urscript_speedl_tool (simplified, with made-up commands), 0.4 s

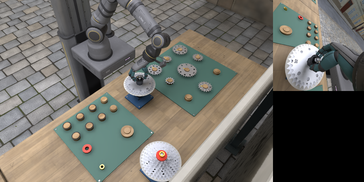R 21 740 705, 8 100 1, -98 8 -17, 37, tips 13 14 105, 18 64 105, 3 64 105. Base. Camera 892, 1 77 64, 100 -1 0

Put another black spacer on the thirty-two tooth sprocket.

speedl(in_tool([0.001, -0.001, 0.012, -0.21, 0.00, 0.00]), a=5)
rq_move(147)
set_thumb([-0.001, 0.003, -0.003])
set_index([0.000, 0.000, 0.000])
set_middle([0.002, 0.003, 0.001])
set_base([0.000, 0.000, 0.000])
